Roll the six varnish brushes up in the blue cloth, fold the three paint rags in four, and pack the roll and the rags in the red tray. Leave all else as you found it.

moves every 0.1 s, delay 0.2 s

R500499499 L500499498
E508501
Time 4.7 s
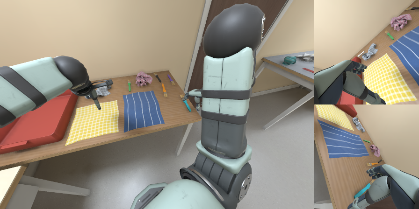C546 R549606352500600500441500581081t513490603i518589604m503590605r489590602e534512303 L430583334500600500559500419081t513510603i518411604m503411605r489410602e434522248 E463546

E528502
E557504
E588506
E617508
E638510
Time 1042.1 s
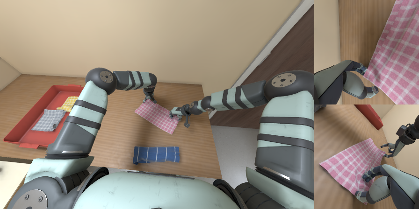C555 R531653328507600495419508558035t513516605i520563606m505563605r492534555e583547293 L480651363447584488450458424034t512484605i520437606m505437605r492466555e455558312 E505555

R500488499 L504489505501499499500
R500487499 L504489503502497499500
R499487500500499500500 L503489500503492498500
R498488503499498501500 L502488496504487496500
R497488506499498502500 L502487492505485494500e489495500
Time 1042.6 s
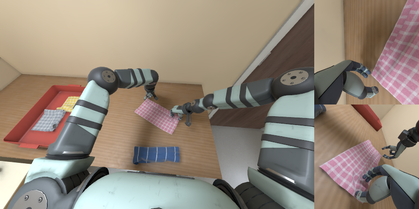C555 R531648328507600495419508558035t513516605i520563606m505563605r492534555e584543291 L482646367448585488452459423034t513484605i520437606m505437605r492466555e457557311 E505555

R496487509500498502500 L502486489506484494500
R494487511500498501500 L502486488506484495500
R494488512499498501500 L502487486506484495500
R494490512499498501500 L502489485506484495500
R493492512500497501500 L503492484506484495500
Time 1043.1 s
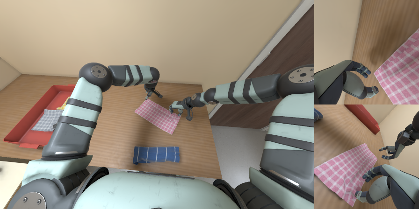C555 R529642332504600494417507555035t513516605i520563606m505563605r492534555e583540290 L485640363460590484472471408034t513484605i520437606m505437605r492466555e453553311 E505555

R493495511500497502500 L503494484506483494500
R493497509499498502500 L503496485506483494500
R493499508499498501500 L503498485506484495500e505497499
R493500507500498501500 L503499484505485495500e509493497
R493500507500498501500 L503500484505485495500e511491496
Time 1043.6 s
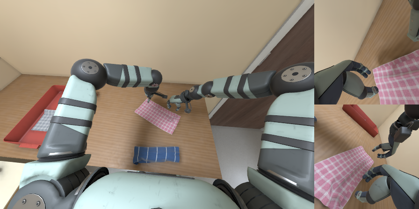C555 R526638339502600492414505551035t513516605i520563606m505563605r492534555e581540291 L487636355476596484500484401034t513484605i520437606m505437605r492466555e450550310 E505555

R492499507499498501500 L503500483506485495500e512494497
R491499507499498502500 L503500483506485495500e513493496
R491500507500498502500 L503500483505485495500e515492495
R492500506500498501500 L503501482505485495500e516493495
R491500506500498501500 L503502482505486495500e516494495
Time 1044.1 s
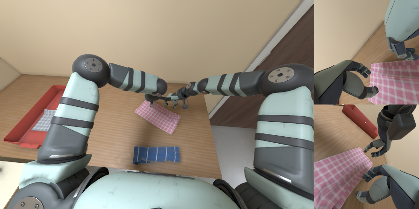C555 R522638343500600491412504548035t513516605i520563606m505563605r492534555e577543294 L489636346489599490527493404034t513484605i520437606m505437605r492466555e456545308 E505555

R491501505500498501500 L503502482505486495500e517495494
R491502505500499501500 L503502483504486496500e518494493
R491501506499499501500 L503503482504487496500e518496493
R491501505499498501500 L503503482505488496500e516499495
R491502504500498501500 L503504483505488496500e515501496
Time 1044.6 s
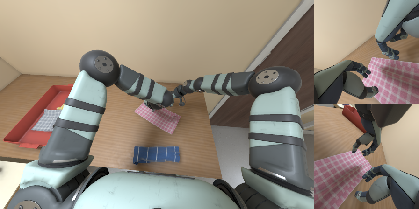C555 R517639347498600490411502545035t513516605i520563606m505563605r492534555e574547297 L491637338499600497551498414034t513484605i520437606m505437605r492466555e465541304 E505555

R490501504500499501500 L503504483504488496500e516500494
R490502504500499501500 L502505483504489496500e516501494
R491502504500498501500 L502505484504490496500
R494501503 L502504488503492497500
L501502494501496499500
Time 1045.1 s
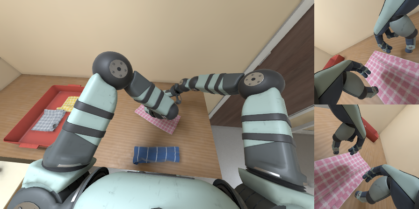C555 R512641350496599489409501542035t513516605i520563606m505563605r492534555e569551299 L493640329507600507569500428034t513484605i520437606m505437605r492466555e474540301 E505555

R499499499
L499499499
hold
R500503499 L499502498
R500509499500501501500 L499509498
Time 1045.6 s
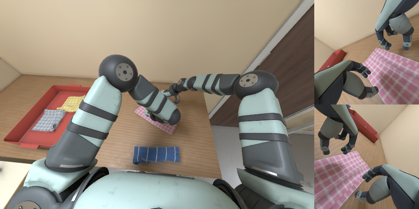C555 R510641351496599489409501541035t513516605i520563606m505563605r492534555e568552300 L494641326508599510574500433034t513484605i520437606m505437605r492466555e476541301 E505555

R499514498500502501500 L499513498500500501500
R500515498 L499514498
R500514498500501501500 L499514497
R499513498501502501500 L499514497501500500500
R499510498 L499511498
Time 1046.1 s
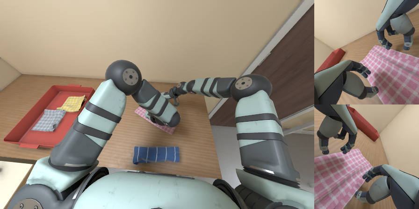C555 R510647351494599489410500543035t513516605i520563606m505563605r492534555e568556300 L493647325507599509574501433034t513484605i520437606m505437605r492466555e478545301 E505555

R499505498
hold
hold
hold
R500499499 L499499499500500501500
L499500499
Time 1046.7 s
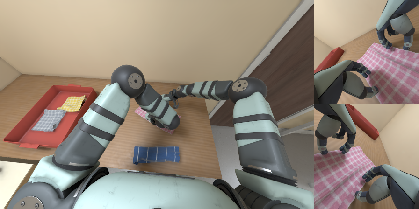C555 R510651351493599490410499544035t513516605i520563606m505563605r492534555e568559301 L494651325507599510574501433034t512484605i520437606m505437605r492466555e480549302 E505555

R500502499 L500503499
R500505499 L500505499
R500506499 L500506499
R499505500 L499506499
R499503499 L499504499
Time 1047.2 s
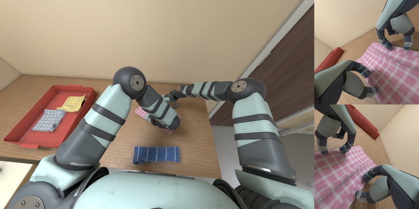C555 R511653351493599490410499544035t513516605i520563606m505563605r492534555e568560301 L494652325506599510574502433034t513484605i520437606m505437605r492466555e481550302 E505555

hold
hold
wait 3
R499501499 L499500500
R499502499 L499501500
R499502499 L500502499
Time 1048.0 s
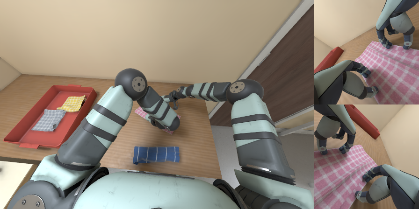C555 R510654351493599490410499544035t513516605i520563606m505563605r492534555e568561302 L494654325506599510574502433034t513484605i520437606m505437605r492466555e481552302 E505555

R499502499 L500502499
R500502498 L499502499
R500503498 L499503499
hold
hold
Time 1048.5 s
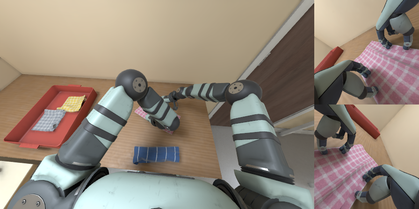C555 R510655351493599490410498544035t513516605i520562606m506563605r492534555e567562302 L494655325506599510574502433034t513484605i520437606m505437605r492466555e482553302 E505555

R499503499499500500500
Rm500499500
hold
R500503498
Rm499500500
